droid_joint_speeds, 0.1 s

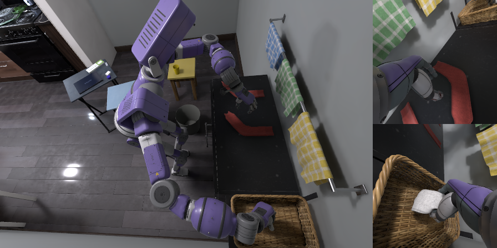R joints 64 71 -34 64 103 -58 -91, 535 -547 875, 32 -30 -90, 53 84 -9, 14, tips 16 31 124, 21 61 125, 4 60 125, -13 55 122. L joints 104 31 -83 110 50 -70 54, 517 -11 921, 0 0 -100, -88 48 0, 45, tips 15 -17 125, 21 -76 125, 4 -77 125, -13 -77 122. Torso joints 408. Base. Camera 338 -596 1750, -14 52 -84, 99 3 -15

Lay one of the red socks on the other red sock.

[-0.19, 0.08, 0.02, 0.15, 0.09, 0.14, 0.03, 0.86, 0.000, 0.000, 0.000, 0.000, 0.000, 0.000, 0.000, 0.000, 0.000, 0.000, 0.000, 0.000, 0.00, 0.00, 0.00, 0.00, 0.00, 0.00, 0.00, 0.53, 0.000, 0.000, 0.000, 0.000, 0.000, 0.000, 0.000, 0.000, 0.000, 0.000, 0.000, 0.000, 0.000, 0.000, 0.000, 0.00]
